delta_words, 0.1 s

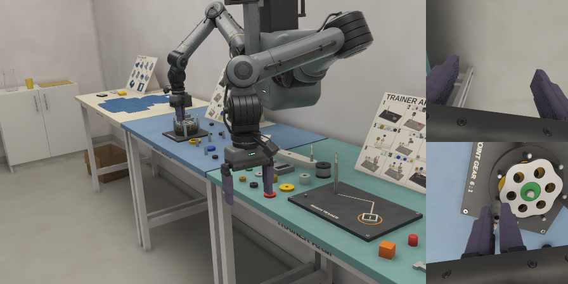R -194 501 2042, 0 100 0, 53 0 85, 13. L 55 429 945, 0 100 0, -92 0 -39, 94. Base. Camera 601, -2 30 95, 100 7 0

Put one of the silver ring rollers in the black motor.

R down 4 tipaway 0 close 12 L right 0 B500500500
